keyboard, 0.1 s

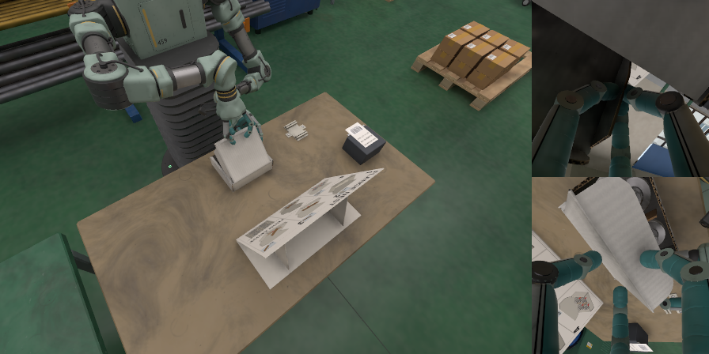R -75 679 582, 15 97 -20, 41 12 90, 46, tips 0 -31 146, 28 16 146, -26 15 146. L 0 749 620, 60 19 -78, 27 86 42, 0, tips 0 7 145, 8 -5 145, -5 -2 146. Base. Camera 846, 3 85 52, 100 -4 0

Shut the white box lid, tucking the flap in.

R> d1 f1 s1 i1 j1 x1 L> z35
